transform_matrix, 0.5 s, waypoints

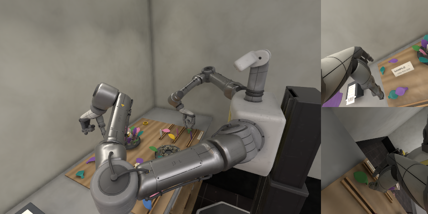R 403 -261 59, -11 22 -97, -97 -24 5, 10, tips 15 32 135, 16 68 136, 7 47 80, -11 44 71. L 661 321 261, 0 0 -100, -99 -12 0, 73, tips 9 10 133, 17 -111 135, 7 -47 80, -11 -43 71. Base. Camera 100 726 641, 44 -81 -38, -88 -47 -3
right matrix: 0.219 -0.970 -0.105 0.403 -0.946 -0.237 0.223 -0.261 -0.241 0.051 -0.969 0.059; gripper: 0.010; thumb: 0.015 0.032 0.135; index: 0.016 0.068 0.136; middle: 0.007 0.047 0.080; ring: -0.011 0.044 0.071
left matrix: 0.124 -0.992 -0.005 0.661 -0.992 -0.124 0.000 0.321 -0.001 0.005 -1.000 0.261; gripper: 0.073; thumb: 0.009 0.010 0.133; index: 0.017 -0.111 0.135; middle: 0.007 -0.047 0.080; ring: -0.011 -0.043 0.071
base: 0.000 0.000 0.000

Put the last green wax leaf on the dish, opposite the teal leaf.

right matrix: 0.219 -0.970 -0.104 0.403 -0.945 -0.237 0.223 -0.262 -0.241 0.049 -0.969 0.027; index: 0.016 0.069 0.136; middle: 0.007 0.047 0.079
left matrix: 0.124 -0.992 -0.005 0.662 -0.992 -0.124 0.000 0.321 -0.001 0.005 -1.000 0.260; index: 0.017 -0.113 0.135; middle: 0.006 -0.047 0.080; ring: -0.011 -0.043 0.072
